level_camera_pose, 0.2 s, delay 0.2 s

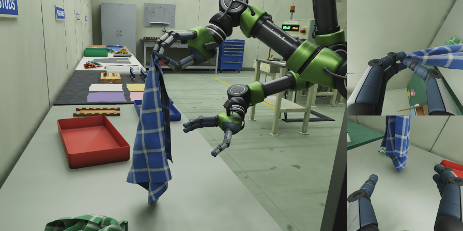R 97 332 873, -81 34 -49, -58 -29 76, 120, tips 0 -69 146, 12 68 146, -12 68 147. L -28 69 731, -86 21 -47, 16 98 13, 0, tips 0 4 142, 12 -7 145, -12 -1 143. Base. Camera 1316, 1 29 96, 100 -4 0
R524583468419534451442471576120t500500500i500500500m500500500 L493517433414521453516598513000t500500500i500500500m500500500 B500500500

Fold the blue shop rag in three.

R524583466417533455446472579120t500501500 L492517433427521435513598516000t500487493i500514494m500509495
